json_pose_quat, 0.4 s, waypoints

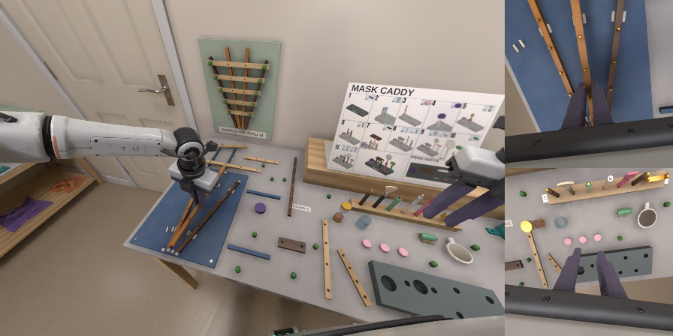R 290 -461 197, 1 0 -100, -62 -79 0, 30. L 497 127 57, 7 11 -99, -45 -88 -13, 11. Base. Head -7 45. Camera 151 -10 547, 70 -9 -71, -13 -99 0
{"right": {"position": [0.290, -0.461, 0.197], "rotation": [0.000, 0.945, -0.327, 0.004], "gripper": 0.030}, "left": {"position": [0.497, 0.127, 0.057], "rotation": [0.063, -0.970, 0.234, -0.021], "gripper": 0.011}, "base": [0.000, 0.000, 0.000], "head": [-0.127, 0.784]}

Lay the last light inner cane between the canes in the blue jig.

{"right": {"position": [0.290, -0.462, 0.198]}, "left": {"position": [0.501, 0.133, 0.033], "rotation": [0.064, -0.970, 0.234, -0.023], "gripper": 0.000}}
